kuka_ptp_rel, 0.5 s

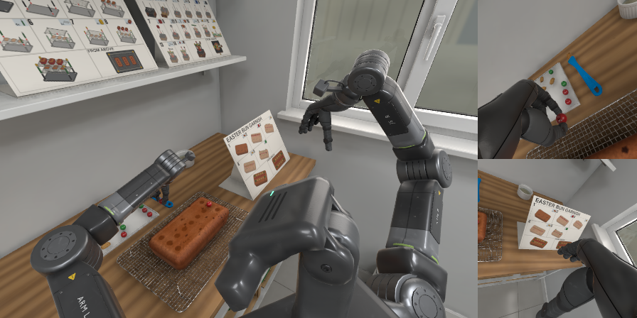R joints 131 51 -63 95 -90 115 -136, 422 -278 389, 0 0 -100, 100 0 0, 96, tips 15 -12 123, 21 106 124, 4 106 125, -13 107 122, -28 104 102. L joints 107 27 -87 79 59 -96 84, 635 173 127, 1 0 -100, -81 -59 -1, 5, tips 15 -32 124, 15 -61 125, 7 -44 64, -10 -42 57, -22 -41 52. Torso joints 210. Base. Camera -51 145 679, 79 -32 -52, -37 -93 0

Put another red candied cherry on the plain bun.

R: PTP_REL {A1 -0.16, A2 0.08, A3 -0.02, A4 0.17, A5 0.00, A6 -0.09, A7 0.07}
L: PTP_REL {A1 2.82, A2 -10.80, A3 -1.25, A4 4.48, A5 4.85, A6 -7.28, A7 13.80}
L: GRIP(0.0)
SET_torso({t1 0.9})
